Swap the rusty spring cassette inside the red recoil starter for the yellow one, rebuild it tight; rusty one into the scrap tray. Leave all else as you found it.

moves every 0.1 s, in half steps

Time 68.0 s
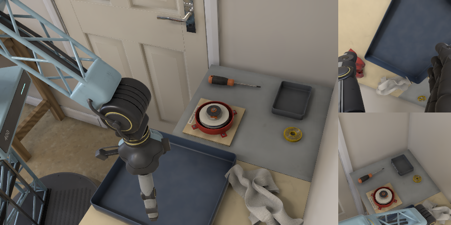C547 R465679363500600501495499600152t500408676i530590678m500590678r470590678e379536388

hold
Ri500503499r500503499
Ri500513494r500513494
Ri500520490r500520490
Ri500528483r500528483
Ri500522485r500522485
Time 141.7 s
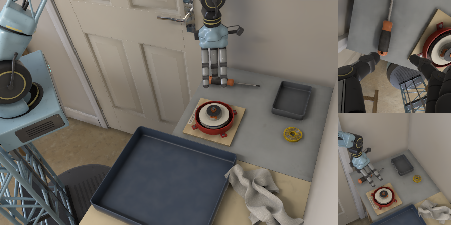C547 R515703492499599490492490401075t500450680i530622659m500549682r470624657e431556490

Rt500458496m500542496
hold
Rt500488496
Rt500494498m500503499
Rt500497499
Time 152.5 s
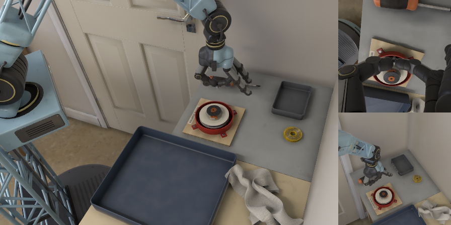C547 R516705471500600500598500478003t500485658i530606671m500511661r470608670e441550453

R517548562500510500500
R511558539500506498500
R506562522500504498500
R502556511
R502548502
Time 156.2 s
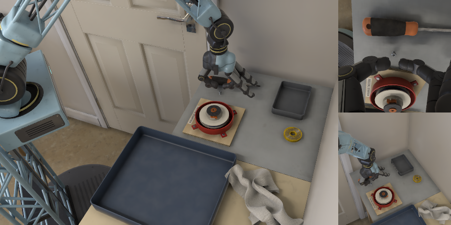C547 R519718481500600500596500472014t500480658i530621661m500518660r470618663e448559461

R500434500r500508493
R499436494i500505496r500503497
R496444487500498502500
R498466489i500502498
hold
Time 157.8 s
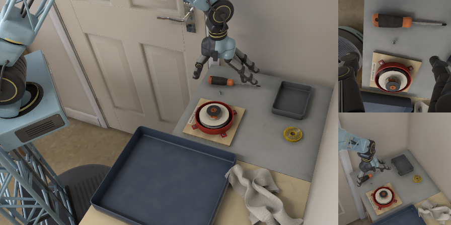C547 R518704479500600500596500473152t500411677i530625657m500588679r470625657e441551458

Rt500496498
R499498496t500501499m500496500
R498496489500498500500t500506499m500493500
R497494485t500509500m500490500
R495494485500498500500t500510499m500490499
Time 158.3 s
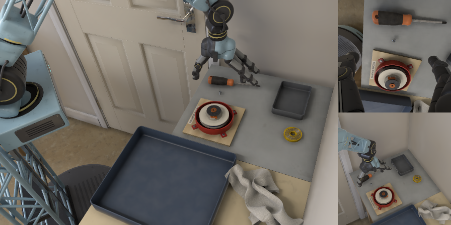C547 R518703477500600500597500474144t500414676i530625657m500582679r470625657e440551457

R495494485500498500500t500510499m500490499
R495494483500496500500t500508500m500490500
R497494483t500507500m500490500
R497494483500498500500t500506500m500489500
R495496483500496500500t500507500m500488500
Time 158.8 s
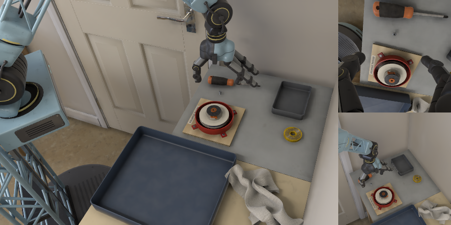C547 R517701473500600500597500476116t500427676i530625657m500566678r470625657e439549455

R494498478t500507499m500488500
R494500477500496500500t500508499m500489500
R494500477t500508499m500489500
R494500477500496500500t500509500m500489500
R494500477500496500500t500509500m500488500
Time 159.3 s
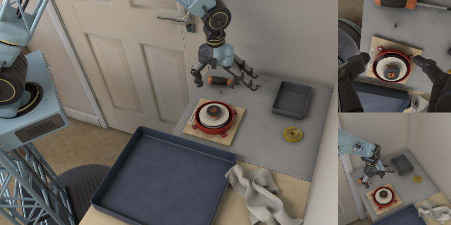C547 R515701467500600500598500480088t500437676i530625657m500549678r470625657e438547451

R494500477500496500500t500510500m500488500
R494500477500496500500t500510500m500488500
R494500477500496500500t500509500m500488500
R496500479500496500500t500510500m500489500
R496500479t500511500m500495500
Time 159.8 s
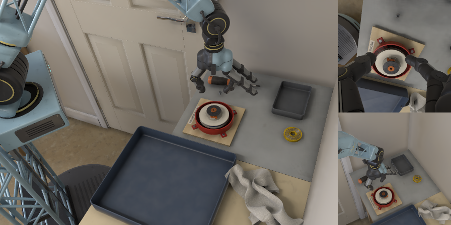C547 R514701461500600500599500484058t500450676i530625657m500531678r470625657e437546447

R494500477500496500500t500512500m500496500
R494500477t500512500
R494500478500496502500t500512500
R494500478500496502500t500501500m500498500
R494500478500496500500t500505499i500497503m500489497r500497503
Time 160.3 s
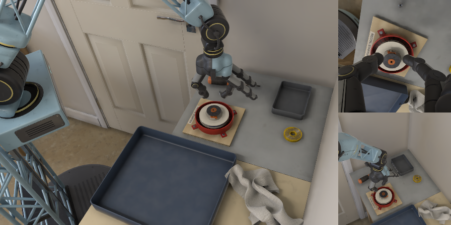C547 R513701455500600500599500487039t500465676i530625657m500527678r470625657e437546444

R495502481t500501500i500499500m500499500r500500501
R497504485500498500500t500505500m500502500
R496504487t500504500i500501499r500501499
R496504487500498500500t500501500m500502500
R496504487500498500500t500505498i500502498m500490497r500499501
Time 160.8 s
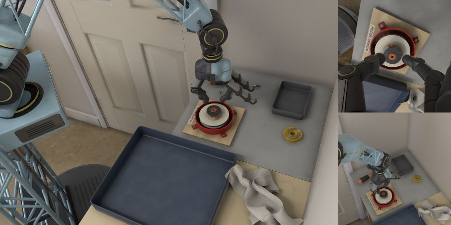C547 R512702451500600500599500489035t500468676i530621660m500526677r470623658e437545441

R496504489500498500500t500501500i500503497m500501500r500501499
R498504489500498500500t500502500m500499500
R498504489500498500500i500505496m500506502r500502498
R498506489500498500500t500501501
Rr500503497
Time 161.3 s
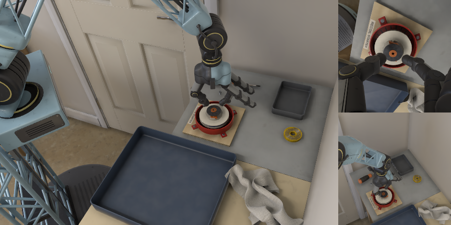C547 R511704448500600500600500491032t500471675i530623658m500526678r470622659e437546440

R498502498
R500504500
hold
R500504498
hold
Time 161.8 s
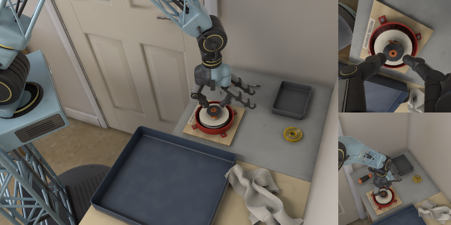C547 R511705448500600500600500491033t500471676i530625657m500527678r470622659e438546439

R498504498
hold
hold
hold
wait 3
R500506500
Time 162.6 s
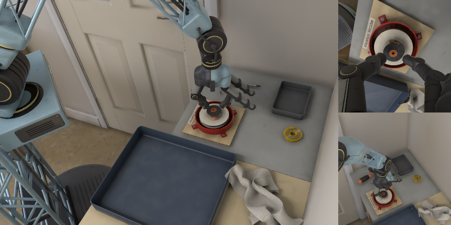C547 R511705447500600500600500491033t500471676i530625657m500527678r470622659e438546439

R500512500
R500516502
R502514502
R500510500
R500506498
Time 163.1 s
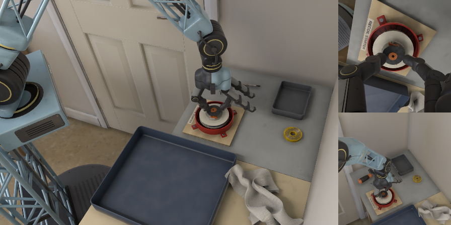C547 R511708448500600500600500491033t500471676i530625657m500527678r470622659e440548440

R500504500
hold
hold
Rt500502500m500498500r500502498
Rt500505500m500495500
Rt500505500
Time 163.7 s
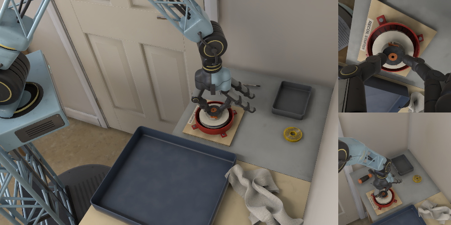C547 R511709448500600500600500491029t500473676i530625657m500525678r470622660e440548440

Rt500505500m500495500
Rt500505500m500495500
Rt500503499i500499501m500496499
Rt500506498i500496504m500492497r500500499
Rt500508497i500493506m500488495r500495504
Ri500491507r500493506
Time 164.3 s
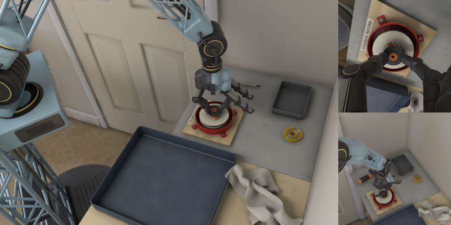C547 R511709448500600500600500491025t500475676i530619662m500523678r470616665e440548440

Ri500490508r500494505
Ri500493505r500495503
Ri500497502r500495503
hold
Ri500497502r500502499
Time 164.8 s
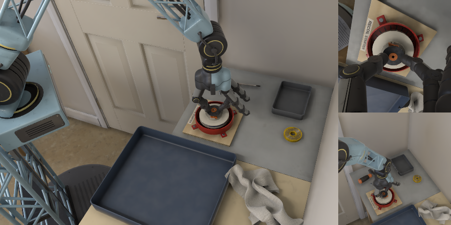C547 R511709448500600500600500491025t500475676i530609669m500523678r470603673e440548440

hold
hold
R500502500
R500506500
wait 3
R498502500
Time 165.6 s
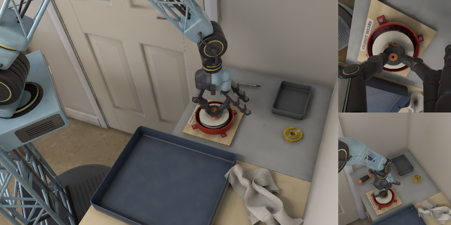C547 R511709448500600500600500491025t500475676i530606671m500523678r470608671e440549440

R498498500
R500490500
R500482500
R500480500
R500482500
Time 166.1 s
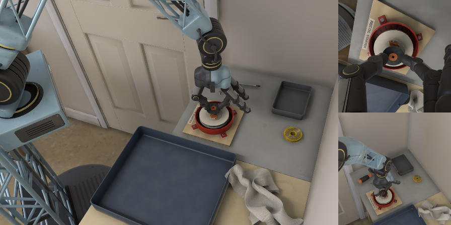C547 R511706448500600500600500491025t500475676i530606671m500523678r470608671e439547440

hold
hold
hold
R500494500500498500500
R504486503
R512480512500492500500
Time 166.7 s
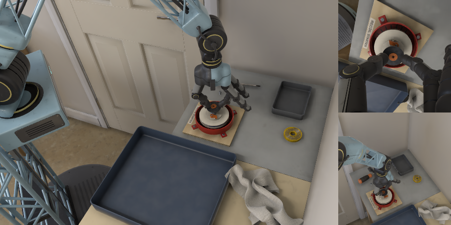C547 R511704448500600500600500492025t500475676i530606671m500523678r470608671e437546439

R522478524500484500500
R537480542500472500500
R553482555500462500500
R565494567498454500500e535532509
R568506574500452500500
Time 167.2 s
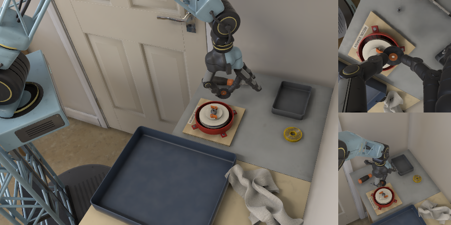C547 R522699460500600500598500520025t500475676i530606671m500523678r470608671e441549441

R564522571500454500500
R558534562500458500500
R544546547500468500500
R530556534500478498500
R517560519500488498500
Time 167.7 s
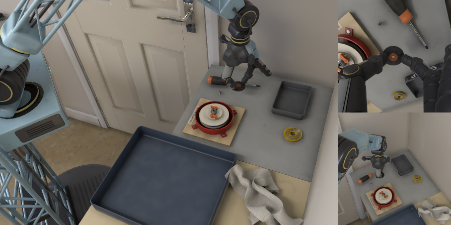C547 R536709474499600499585501552025t500475676i530606671m500523678r470608671e454564445

R506558509500494498500
R502552500
R500544500
R498532500
R498522500
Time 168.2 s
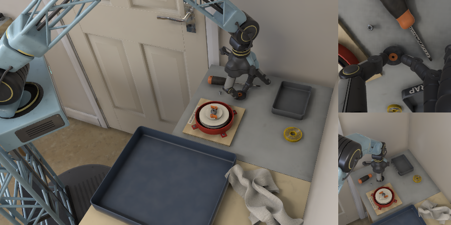C547 R537722476500600499584501554025t500475676i530606671m500523678r470608671e460571447

R498512500
R500508500
R500502500
Rt500508497
Rt500505498i500504497m500491497r500504497
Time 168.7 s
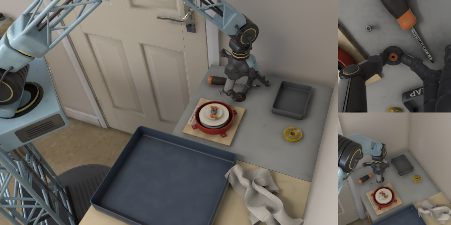C547 R536724476500600499584500554025t500475676i530606671m500523678r470608671e460572447

Rt500500499i500512491m500498499r500509493
Rt500496500i500513490m500503500r500516487
Rt500496500i500512491m500504500r500516487
Rt500496500i500509492
Rt500498500r500507494
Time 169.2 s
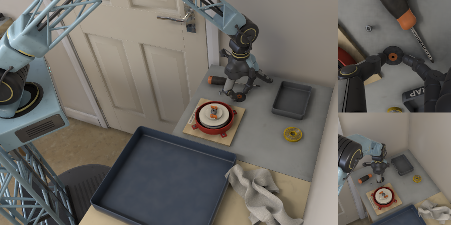C547 R536724476500600499584500554032t500471676i530622659m500527678r470621661e460572447

Rr500505496
Ri500505496r500505496
Ri500505496r500503497
Rr500501499
Rr500501499
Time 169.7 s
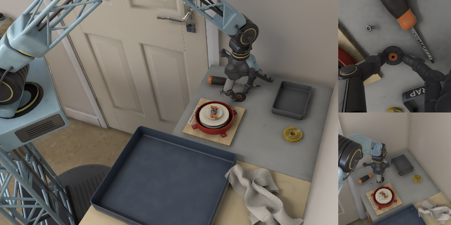C547 R536724476500600499584500554033t500471676i530624657m500527678r470623658e460572447

hold
hold
R500494500
R500486500
R500476500
R500468500
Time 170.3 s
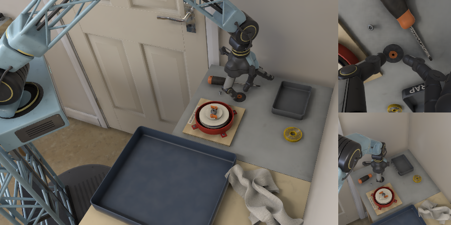C547 R536720476500600499584500554033t500471676i530625657m500527678r470623658e459571447

R498456500
R496448497502502500500t500498500m500501500
R488446488500508500500t500495500m500505500
R482448476500516500500t500494500m500506500
R466454463500524500500t500495500
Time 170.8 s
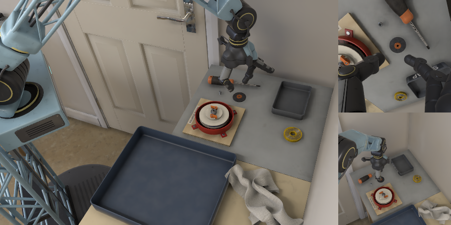C547 R533707472500600500588500547042t500466676i530625657m500532678r470623658e453562445

R455462449500534500500
R443476436500542500500
R437488433500544502500
R436502431500544502500
R441512436500542502500
